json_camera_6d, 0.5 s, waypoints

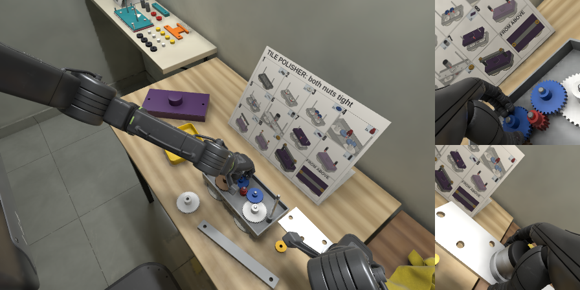R 218 219 500, -3 61 79, 80 -47 38, 50, tips 13 9 105, 20 71 105, 5 72 105, -8 36 47, -18 35 42. L 70 101 777, -1 62 79, -80 47 -37, 28, tips 13 -19 104, 20 -60 105, 5 -60 105, -9 -34 55, -18 -33 50. Base. Camera 724, 0 -62 -79
{"right": {"position": [0.218, 0.219, 0.500], "rotation": [-0.603, -0.644, 0.471, 0.797, -0.468, 0.382], "gripper": 0.050, "thumb": [0.013, 0.009, 0.105], "index": [0.020, 0.071, 0.105], "middle": [0.005, 0.072, 0.105], "ring": [-0.008, 0.036, 0.047], "little": [-0.018, 0.035, 0.042]}, "left": {"position": [0.070, 0.101, 0.777], "rotation": [0.601, 0.633, -0.488, -0.799, 0.470, -0.374], "gripper": 0.028, "thumb": [0.013, -0.019, 0.104], "index": [0.020, -0.060, 0.105], "middle": [0.005, -0.060, 0.105], "ring": [-0.009, -0.034, 0.055], "little": [-0.018, -0.033, 0.050]}, "base": [0.000, 0.000, 0.000]}

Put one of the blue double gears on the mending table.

{"right": {"position": [0.218, 0.218, 0.499], "rotation": [-0.603, -0.642, 0.473, 0.797, -0.468, 0.382], "gripper": 0.035, "thumb": [0.015, 0.039, 0.098], "index": [0.018, 0.054, 0.103], "middle": [0.005, 0.056, 0.101], "ring": [-0.008, 0.036, 0.046], "little": [-0.018, 0.035, 0.043]}, "left": {"position": [0.069, 0.101, 0.777], "rotation": [0.601, 0.633, -0.488, -0.799, 0.471, -0.373], "gripper": 0.020, "thumb": [0.013, -0.024, 0.104], "index": [0.020, -0.056, 0.105], "middle": [0.005, -0.055, 0.105], "ring": [-0.009, -0.034, 0.055], "little": [-0.018, -0.033, 0.050]}, "base": [0.000, 0.000, 0.000]}
